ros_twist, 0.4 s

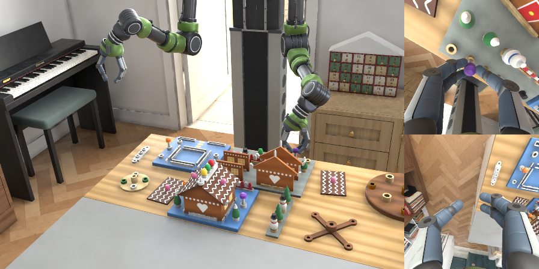R 500 -407 322, 19 -8 -98, -23 96 -13, 29, tips 0 -24 145, 12 23 146, -12 23 146. L 392 303 62, 0 0 -100, 50 -87 0, 13, tips 0 14 145, 12 -15 147, -12 -15 146. Base. Camera 1863 635 951, -79 -39 -48, -41 91 -7

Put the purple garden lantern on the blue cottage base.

right_twist: {linear: {x: 0.000, y: 0.000, z: 0.000}, angular: {x: 0.00, y: 0.00, z: 0.00}}
right_gripper: {position: 0.030}
right_thumb: {thumb_x: 0.000, thumb_y: 0.000, thumb_z: 0.000}
right_index: {index_x: 0.000, index_y: 0.000, index_z: 0.000}
right_middle: {middle_x: 0.000, middle_y: 0.000, middle_z: 0.000}
left_twist: {linear: {x: 0.006, y: -0.018, z: 0.058}, angular: {x: 0.00, y: 0.00, z: 0.02}}
left_gripper: {position: 0.000}
left_thumb: {thumb_x: 0.000, thumb_y: 0.000, thumb_z: 0.000}
left_index: {index_x: 0.000, index_y: 0.003, index_z: 0.001}
left_middle: {middle_x: 0.000, middle_y: 0.004, middle_z: 0.000}
cmd_vel: {linear: {x: 0.000, y: 0.000}, angular: {z: 0.000}}
